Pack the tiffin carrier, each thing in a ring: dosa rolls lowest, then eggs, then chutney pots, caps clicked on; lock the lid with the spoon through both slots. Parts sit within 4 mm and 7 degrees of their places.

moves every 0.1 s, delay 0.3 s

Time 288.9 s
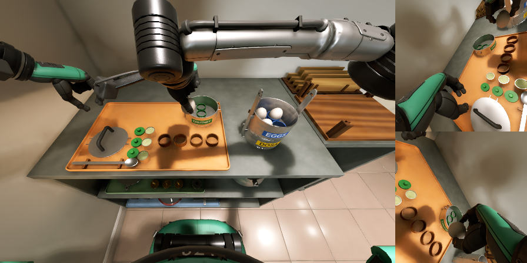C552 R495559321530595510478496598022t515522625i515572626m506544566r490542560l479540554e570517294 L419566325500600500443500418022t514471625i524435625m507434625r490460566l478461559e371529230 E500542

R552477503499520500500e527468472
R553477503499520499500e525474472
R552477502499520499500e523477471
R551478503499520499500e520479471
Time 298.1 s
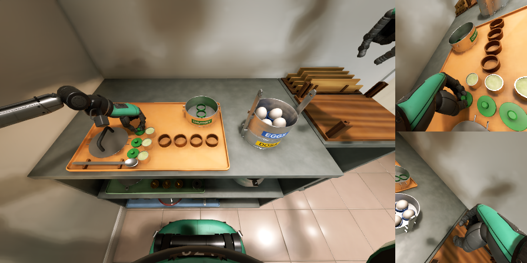C552 R612536340500600500474500596015t515526625i515568626m506543574r490540566l478539560e625519240 L439602332498600497429497429007t515463624i524441626m506442625r490460562l478461556e376536249 E500542

L514483493t500495499r500499499l501499499
L508492495500500500500
hold
hold
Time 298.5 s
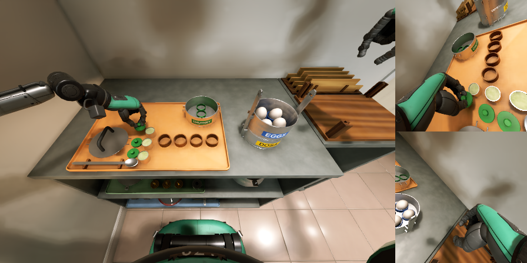C552 R612536340500600500474500596015t515526625i515568626m506543574r490540566l478539560e625519240 L443593330498600498429497429007t515463624i524441626m506442625r490460562l478461556e375534248 E500542

hold
L507503504493500501500
L514507508485500502500
L518509511481500503500
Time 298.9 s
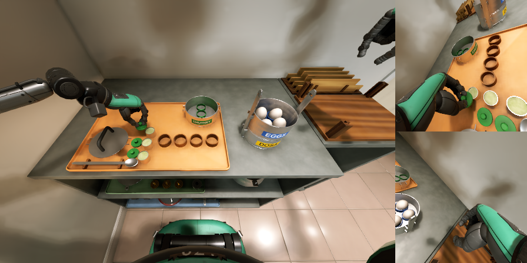C552 R612536340500600500474500596015t515526625i515568626m506543574r490540566l478539560e625519240 L446590328498600498429497429007t514463625i524442626m506442625r490459561l479460555e376534248 E500542

L516509510482500503500
L510509504489500502500
L504509497
L499506492501500500500
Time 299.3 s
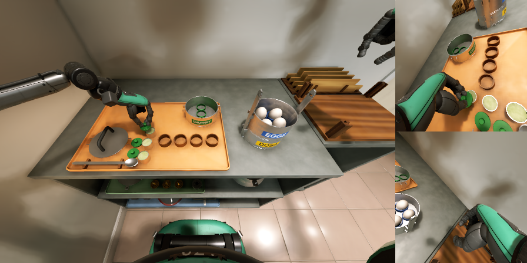C552 R612536340500600500474500596015t515526625i515568626m506543574r490540566l478539560e625519240 L450592330496598481430484431007t514463625i524442626m506442625r490459561l479460555e380535259 E500542

L498502492503500499500
L498501493509500498500
L499502493515500498500
L499503493517500497500
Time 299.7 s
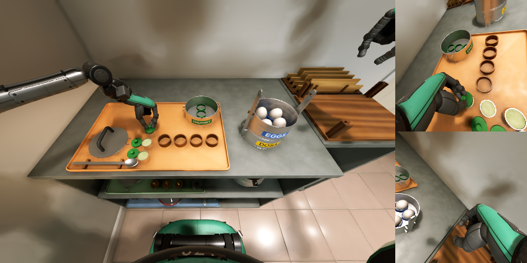C552 R612536340500600500474500596015t515526625i515568626m506543574r490540566l478539560e625519240 L452596330494596472430476433007t514463625i524442626m506442625r490459561l479460555e384536264 E500542

L499504494515500497500
L499506497510500498500
L500509499
L500512499
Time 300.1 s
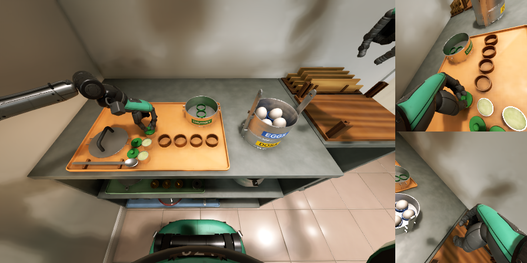C552 R612536340500600500474500596015t515526625i515568626m506543574r490540566l478539560e625519240 L452597328497599489430490430007t514463625i524442626m506442625r490459561l479460555e379537256 E500542

L500515500e501500503
L499515500
L499515499
hold
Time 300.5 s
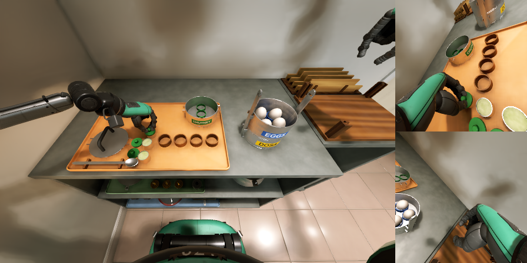C552 R612536340500600500474500596015t515526625i515568626m506543574r490540566l478539560e625519241 L452598328499600499429498429007t514464625i523443625m506442625r490459561l479460555e377537252 E500542

hold
L499494500t502492498m500502499
L501476501t502491498i500502499r499500499l500500499
L508467507500503500500i500504499
L515473510500507500500t501493498
